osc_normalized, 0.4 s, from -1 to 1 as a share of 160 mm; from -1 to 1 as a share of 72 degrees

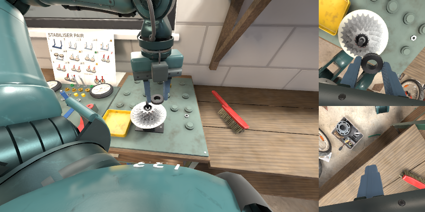R 361 -268 194, 0 0 -100, 0 100 0, 0. L 295 182 188, 0 0 -100, 71 -71 0, 39. Base. Head 33 45. Camera 97 45 390, 59 39 -71, 55 -84 0

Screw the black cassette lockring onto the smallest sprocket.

[0.000, 0.000, 0.000, 0.000, 0.000, 0.000, 1.00, -0.017, 0.208, 0.001, -0.004, -0.002, 0.139, 0.50, 0.000, 0.000, 0.000, 0.000, 0.000]
